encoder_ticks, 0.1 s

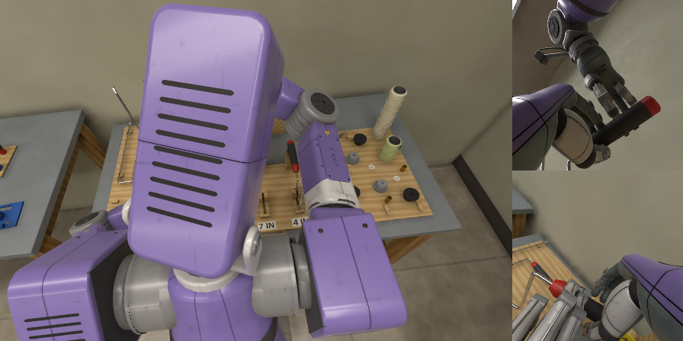R joints 118 9 -64 88 55 -95 52, 563 79 356, 1 0 -100, 96 29 1, 38, tips 15 20 124, 24 73 125, 6 73 125, -10 40 66. L joints 71 34 -71 118 -77 -88 81, 548 118 347, 95 32 0, 0 1 -100, 19, tips 15 -28 124, 23 -62 125, 7 -62 126, -10 -43 56. Torso joints 397. Base. Camera -21 -78 861, 55 -1 -84, -10 -99 -6
3391,2147,1318,3045,2679,968,2643,38,15,20,124,24,73,125,6,73,125,-10,40,66,2854,2433,1237,3396,1178,1050,2974,19,15,-28,124,23,-62,125,7,-62,126,-10,-43,56,397,0,0,2048

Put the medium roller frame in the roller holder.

3386,2149,1316,3049,2676,970,2645,31,15,24,124,24,69,125,6,68,125,-10,40,66,2854,2433,1237,3396,1177,1049,2973,4,18,-59,112,21,-47,119,6,-46,118,-10,-43,56,397,0,0,2048
